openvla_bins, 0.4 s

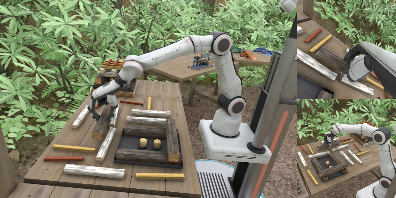R -217 88 1013, -6 91 42, -100 -7 1, 34, tips 22 40 176, 33 95 177, 9 95 177, -14 58 82, -30 59 74. Base. Camera 600, 6 -90 -42

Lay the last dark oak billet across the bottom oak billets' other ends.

183 136 82 128 129 128 36 128 128 128 128 128 128 128 128 128 128 129 128 128 128 128 128 128 128
